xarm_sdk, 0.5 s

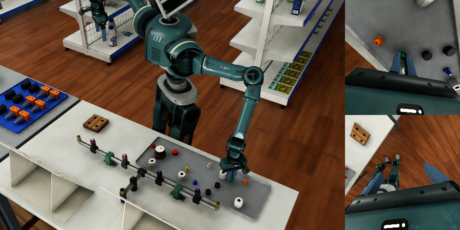R 300 -296 1226, 0 0 -100, 0 -100 0, 110. L 13 627 874, 0 1 -100, 98 -21 0, 12. Base. Camera 721 1441 2127, -34 -68 -65, -90 44 1
right.set_servo_cartesian([299.9, -296.2, 1225.8, 179.8, 0.3, 0.0])
right.set_gripper_position(850)
left.set_servo_cartesian([12.7, 627.1, 874.4, -179.8, -0.4, 78.0])
left.set_gripper_position(92)
base.move(0.0, 0.0, 0.0)

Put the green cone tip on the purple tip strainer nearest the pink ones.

right.set_servo_cartesian([299.9, -296.5, 1225.7, 179.9, 0.3, 0.0])
left.set_servo_cartesian([79.3, 604.9, 945.6, -179.8, -0.3, 78.0])
left.set_gripper_position(69)
base.move(-0.1, 0.0, 0.0)
